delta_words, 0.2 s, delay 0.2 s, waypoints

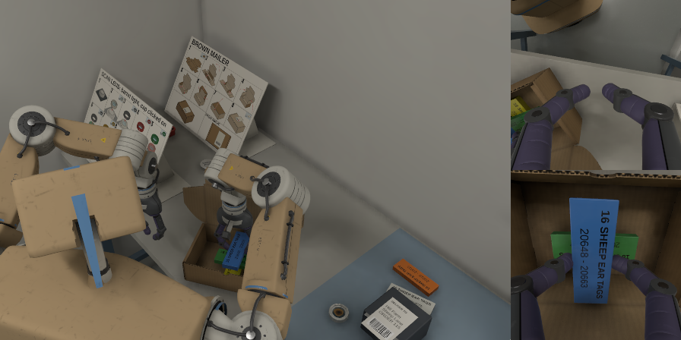R -53 1102 980, 0 100 0, -96 0 28, 36, tips 0 -31 146, 0 22 146. L -272 1052 987, 0 100 0, -79 0 61, 12, tips 0 15 146, 0 -14 147. Base. Camera 1983, 0 65 76, 100 0 0

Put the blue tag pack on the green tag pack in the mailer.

R left 1 down 30 away 3 tipaway 0 close 15t500517495i500477491 L right 0 open 1t500501500i500500500 B500500500
